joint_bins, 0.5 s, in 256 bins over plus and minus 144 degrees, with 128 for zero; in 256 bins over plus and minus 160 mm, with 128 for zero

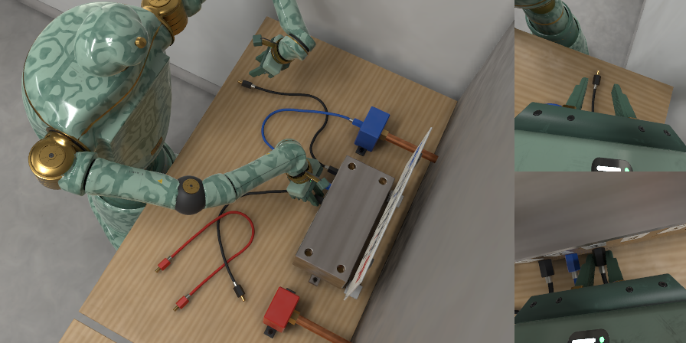R joints 90 -12 -103 50 -139 77 51, 628 83 875, 49 -1 -87, 0 -100 1, 21. L joints 108 74 -111 118 -111 123 -172, 299 344 950, -54 -7 -84, -12 99 0, 44. Torso joints 299. Base. Camera 707 -505 2415, -16 35 -92, 89 46 2

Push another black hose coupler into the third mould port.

127 126 129 123 129 127 125 102 128 128 128 128 128 128 128 102 128 127 128 128
